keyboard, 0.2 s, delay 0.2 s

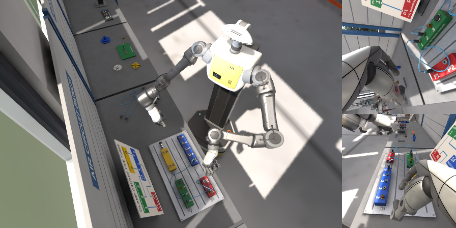R -32 1189 708, 53 84 11, 19 1 -98, 15, tips 16 29 122, 18 72 123, 7 47 80, -11 43 71. L 260 1180 353, 47 71 -52, 74 0 67, 14, tips 16 -29 122, 18 -73 124, 6 -47 80, -11 -43 71. Base. Camera 1406, 0 84 54, 100 0 0

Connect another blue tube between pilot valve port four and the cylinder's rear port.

R> w1 L> w1 x1 B -19 -58 -3.4
